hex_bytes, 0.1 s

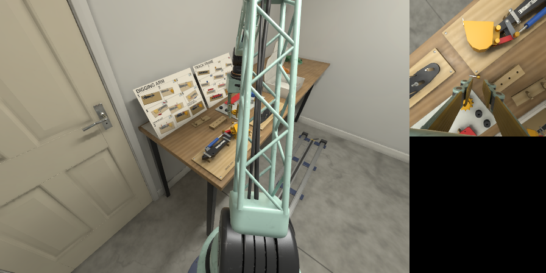R 182 592 870, 0 100 0, -100 0 -5, 32. Base. Head -49 42. Camera 659, 0 67 74, 100 0 0

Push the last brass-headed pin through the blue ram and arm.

80A800818800800800E24800800800800800
